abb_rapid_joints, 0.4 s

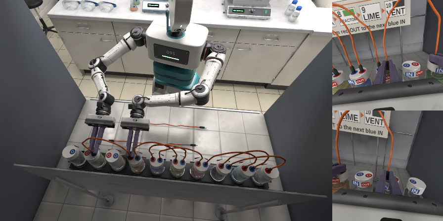R joints 65 39 -65 90 9 -36 62, 751 -159 169, 96 24 -17, 24 -97 0, 11. L joints 88 0 -100 73 11 -85 99, 711 4 170, 96 24 -17, 24 -97 0, 11. Torso joints 354. Base. Camera 903 232 907, -52 -18 -83, -33 94 1
T_ROB_R: MoveAbsJ [64.9,38.6,-65.2,90.0,9.4,-36.4,61.5], vmax, fine, tool0;
T_ROB_R: g_MoveTo 11.4;
T_ROB_L: MoveAbsJ [88.5,-0.3,-100.3,72.9,10.6,-85.5,99.4], vmax, fine, tool0;
T_ROB_L: g_MoveTo 11.4;
Set_torso [354.2];
Set_base [0.0,0.0,0.0];

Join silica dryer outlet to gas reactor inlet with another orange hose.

T_ROB_R: g_MoveTo 21.4;
T_ROB_L: MoveAbsJ [88.5,-0.3,-100.2,72.8,10.9,-85.4,99.1], vmax, fine, tool0;
T_ROB_L: g_MoveTo 26.4;
